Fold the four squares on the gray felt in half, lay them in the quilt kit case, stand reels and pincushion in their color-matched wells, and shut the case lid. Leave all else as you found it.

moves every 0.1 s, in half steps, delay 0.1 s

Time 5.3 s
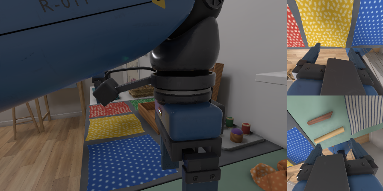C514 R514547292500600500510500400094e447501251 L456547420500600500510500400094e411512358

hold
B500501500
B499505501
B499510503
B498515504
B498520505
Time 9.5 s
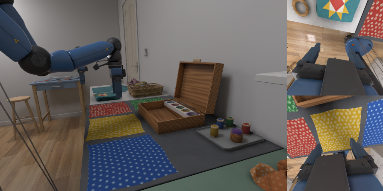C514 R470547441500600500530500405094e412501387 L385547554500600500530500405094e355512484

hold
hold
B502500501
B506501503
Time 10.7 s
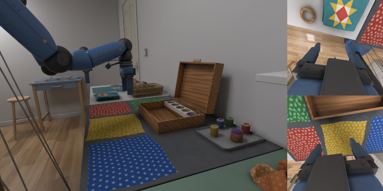C514 R482547455500600500535500407094e428501397 L392547563500600500535500407094e365512491

B535503516
B534503516
B533503515
B532503514
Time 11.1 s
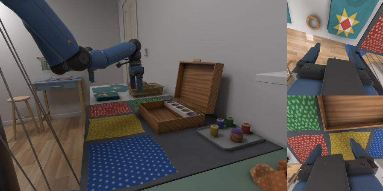C514 R494547468500600500540500408094e442501408 L398547571500600500540500408094e375512499

B530503514
B526502513
B523502511
B519502508
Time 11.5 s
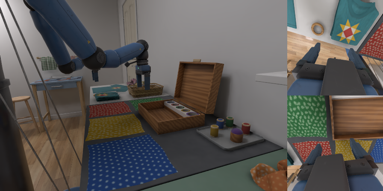C514 R503547480500600500544500410094e454501418 L403547579500600500544500410094e382512505

B515501506
B510500505
B505500503
hold
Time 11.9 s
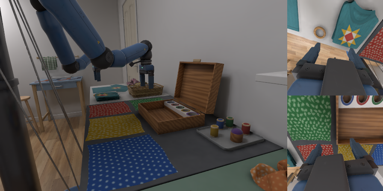C514 R507547486500600500546500411094e460501423 L406547583500600500546500411094e387512509

hold
hold
hold
hold
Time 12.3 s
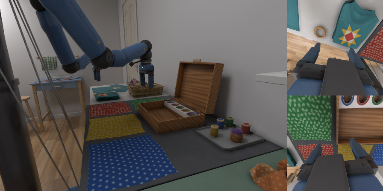C514 R507547486500600500546500411094e460501423 L405547583500600500546500411094e387512509

hold
R490502499500494500497 L506502490500508500497
R478502499500488500493 L510504478500516500493
R473502497500484500500 L512506472500520500500
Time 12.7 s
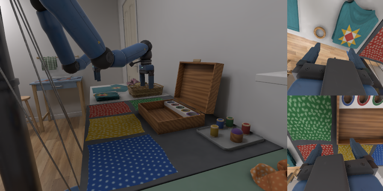C514 R506547486500600500548500412094e459501423 L406547583500600500544500410094e387512508

R470504496500482500490 L515506470500524500490
R466506497500480500500 L519506466500526500500
R464506498500478500496 L521506465500528500497
R461506497500478500500 L522508462500530500500
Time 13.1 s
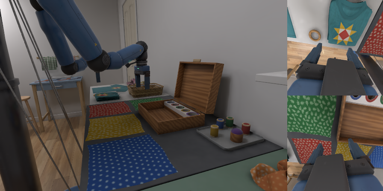C514 R500548486500600500559500419084e456504421 L409549576500600500527500404084e387514503

R460506495500476500497 L521510460500532500496
R459506496500474500500 L522510457500534500500
R454506497500474500497 L523508456500534500497
R454506497500474500500 L525508455499534498500
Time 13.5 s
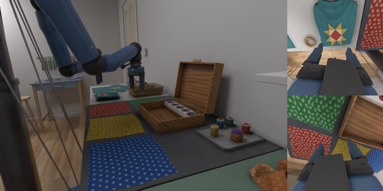C514 R491550485500600500573500432077e450507418 L414551567500600500503500400077e386516496

R454506497501474502496 L526510453499536498496
R454508497501472502500 L526512453500536500500
R454508497500472500497 L526512453500536500497
R453510495500472500500 L526512453500538500500
